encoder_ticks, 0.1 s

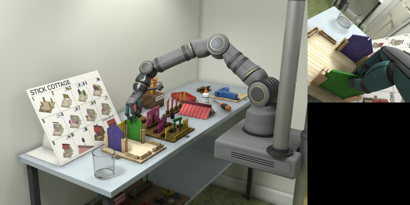R joints 13 49 36 77 13 50 -77, 537 201 103, -5 2 -100, 16 99 1, 1, tips 13 31 105, 18 43 106, 3 46 106. Torso joints 516. Base. Camera -380 1413 653, 53 -79 -30, -83 -56 0
2195,2606,2463,2921,2191,2615,1176,1,13,31,105,18,43,106,3,46,106,516,0,0,2048

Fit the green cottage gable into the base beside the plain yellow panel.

2196,2605,2463,2919,2191,2618,1176,0,12,31,105,18,44,106,3,47,106,516,0,0,2048
